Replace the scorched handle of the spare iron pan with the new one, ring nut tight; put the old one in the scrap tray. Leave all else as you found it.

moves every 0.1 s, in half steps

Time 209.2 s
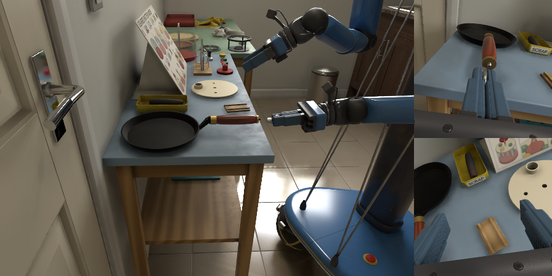C532 R534572473419558506515511598094e643559516 L551597429401508493493500600006e674562397

L505500512498502517500
L502498506499500508500
hold
hold
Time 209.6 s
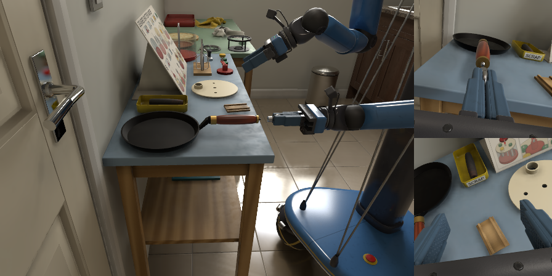C532 R534572473419558506515511598094e643559516 L552598431400500494494500600006e672562398

L489500499500500503500
L479500497
L477500498500502500500
L482498500507502499500
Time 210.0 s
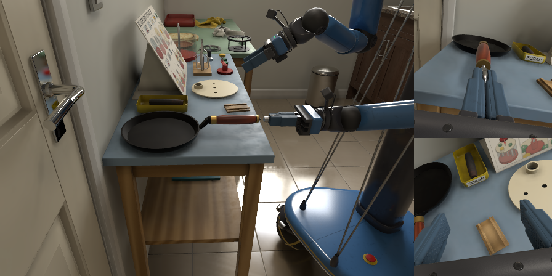C532 R534572473419558506515511598094e643559516 L549598431400499494494500600006e670562400

L490498498543500501500
L499500498579500504500
L501500502596500506500
L500500500600500505500
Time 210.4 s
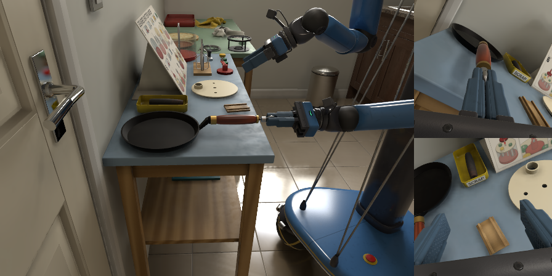C532 R534572473419558506515511598094e643559516 L547598431400499494495452587006e669562400

L500500500600500505500
L500500500599500506500
L500500500599502506500
L500498500600502505500
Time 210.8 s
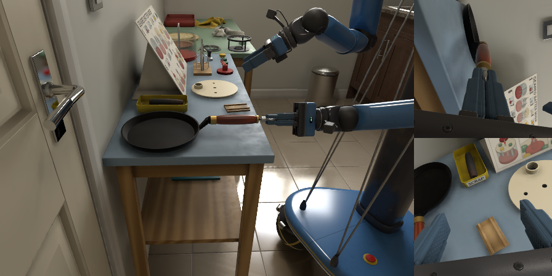C532 R534572473419558506515511598094e643559516 L547598431400499494499404530006e669562400

L500498500600500505500
L500500500600500505500
L500500500600500505500
L500500500600500505500
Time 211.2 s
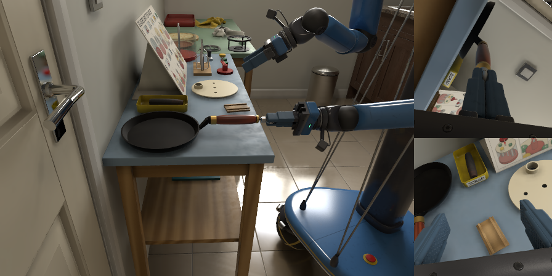C532 R534572473419558506515511598094e643559516 L547598431400500494503411455006e669562400

L500500500602502506500
L500500500599502506500
L500498500599500506500
L501498502600500505500
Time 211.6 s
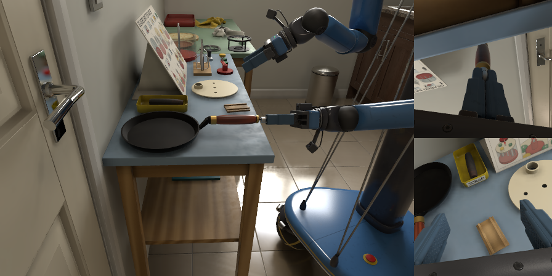C532 R534572473419558506515511598094e643559516 L547598431400499494506467406006e669562400

L501500502600502505500
L500500500600502505500
L500500497600500505500
L500500500593500506500
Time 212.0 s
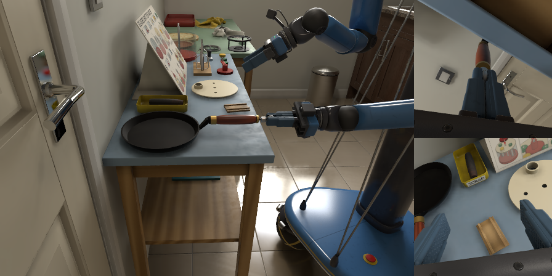C532 R534572473419558506515511598094e643559516 L547598430400500494505542410006e669562400

L496500501558500504500
L492498499520500502500
L490498498
L492500499
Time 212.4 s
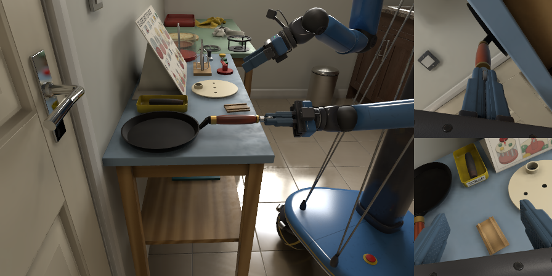C532 R534572473419558506515511598094e643559516 L546597430400499494504564423006e668562401

hold
hold
hold
hold
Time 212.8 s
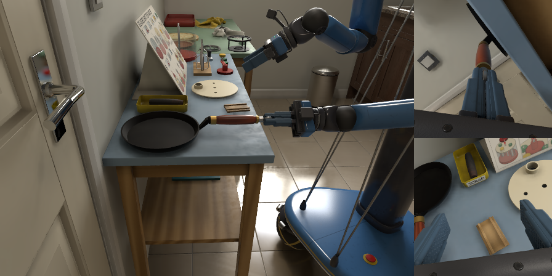C532 R534572473419558506515511598094e643559516 L545597430400499494504564423006e668562401

hold
hold
hold
hold
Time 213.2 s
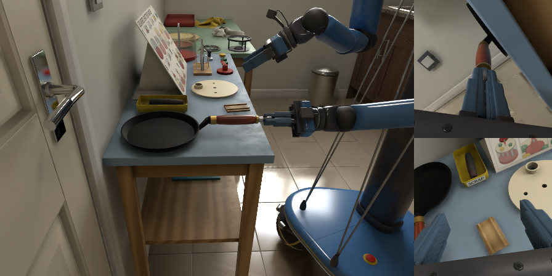C532 R534572473419558506515511598094e643559516 L545597430400499494504564423006e668562401

hold
L498500501458500496500
L498500501415500495500
L497500500401500494500
